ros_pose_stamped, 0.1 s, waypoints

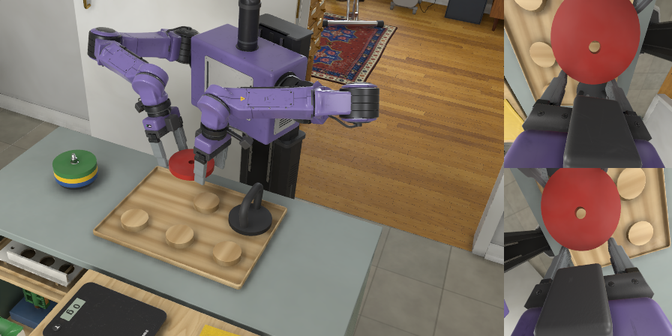R 431 90 145, -5 32 -95, 99 14 0, 72. L 412 212 147, 1 -9 -100, -99 -14 0, 75. Base. Camera 1250 1037 1040, -62 -51 -60, -67 74 6
right_pose: {position: {x: 0.4308, y: 0.0903, z: 0.1447}, orientation: {x: -0.646, y: -0.745, z: -0.109, w: 0.125}}
right_gripper: {position: 0.0723}
left_pose: {position: {x: 0.4119, y: 0.2115, z: 0.1474}, orientation: {x: 0.755, y: -0.654, z: 0.032, w: 0.030}}
left_gripper: {position: 0.0745}
base: {forward: 0.0000, left: 0.0000, turn_left: 0.000}

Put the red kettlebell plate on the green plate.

right_pose: {position: {x: 0.4592, y: 0.0359, z: 0.1524}, orientation: {x: -0.644, y: -0.743, z: -0.121, w: 0.137}}
right_gripper: {position: 0.0698}
left_pose: {position: {x: 0.4448, y: 0.1424, z: 0.1551}, orientation: {x: 0.752, y: -0.652, z: 0.071, w: 0.060}}
left_gripper: {position: 0.0689}
base: {forward: 0.0000, left: 0.0000, turn_left: -0.001}
